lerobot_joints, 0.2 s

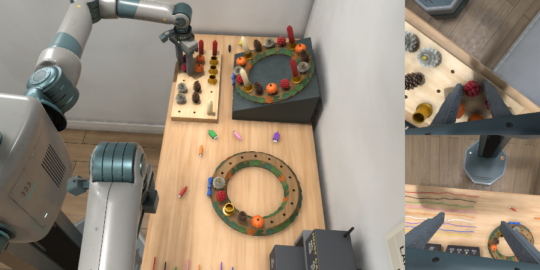R joints 114 30 -73 120 -57 103 -83, 412 -101 378, 0 0 -100, 0 100 0, 128. L joints 106 103 -113 99 -95 83 -134, 345 715 47, 0 0 -100, -75 66 0, 48. Torso joints 744. Base. Camera 578 -341 1091, -9 57 -82, 99 14 -1
{"right_j1.pos": 113.9, "right_j2.pos": 30.2, "right_j3.pos": -73.1, "right_j4.pos": 119.8, "right_j5.pos": -56.9, "right_j6.pos": 103.0, "right_j7.pos": -83.5, "right_grip.pos": 100, "left_j1.pos": 106.5, "left_j2.pos": 102.8, "left_j3.pos": -113.2, "left_j4.pos": 99.0, "left_j5.pos": -94.8, "left_j6.pos": 83.4, "left_j7.pos": -134.0, "left_grip.pos": 38, "t1.pos": 744.0, "forward.pos": 0.0, "left.pos": 0.0, "turn_left.pos": 0.0}

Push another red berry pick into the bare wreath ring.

{"right_j1.pos": 113.9, "right_j2.pos": 30.2, "right_j3.pos": -73.1, "right_j4.pos": 119.8, "right_j5.pos": -56.9, "right_j6.pos": 103.0, "right_j7.pos": -83.5, "right_grip.pos": 100, "left_j1.pos": 106.4, "left_j2.pos": 102.7, "left_j3.pos": -113.3, "left_j4.pos": 98.9, "left_j5.pos": -94.7, "left_j6.pos": 83.4, "left_j7.pos": -134.1, "left_grip.pos": 33, "t1.pos": 744.0, "forward.pos": -0.2, "left.pos": 0.2, "turn_left.pos": 0.0}
